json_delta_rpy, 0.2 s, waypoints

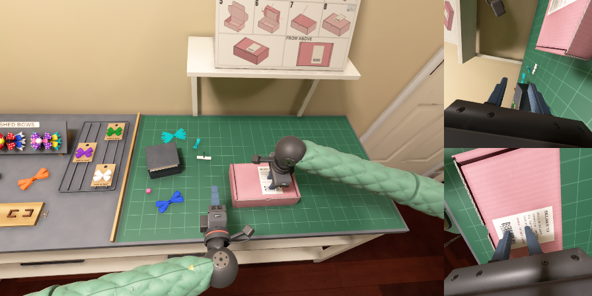R 622 -28 82, 5 0 -100, 100 2 5, 29. L 540 187 157, 98 2 -20, -20 0 -98, 44. Base. Camera 249 224 796, 59 -9 -80, -5 -100 7

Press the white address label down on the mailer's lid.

{"right": {"position": {"x": -0.9, "y": 0.4, "z": -5.4}, "rotation": {"roll": 0.1, "pitch": -0.1, "yaw": 0.0}}, "left": {"position": {"x": -0.1, "y": -0.1, "z": -0.1}}}
